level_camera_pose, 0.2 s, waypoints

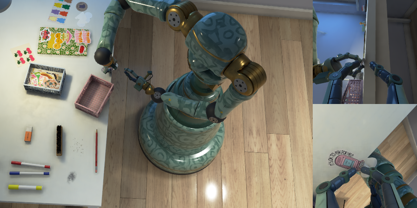R -5 1658 877, 23 94 25, 62 -34 70, 6, tips 0 -18 91, 0 -1 93. L 52 1668 863, -80 0 60, -1 100 0, 14, tips 0 12 97, 0 -12 97. Camera 1669, 10 91 39, 99 -11 0
R499915469523594525562466570006t500500500i500500500 L513917466420500560499600500014t500500500i500500500

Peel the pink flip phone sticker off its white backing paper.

R499915469523594526562465570000t500495503i500490493 L506918470424500565500600501013
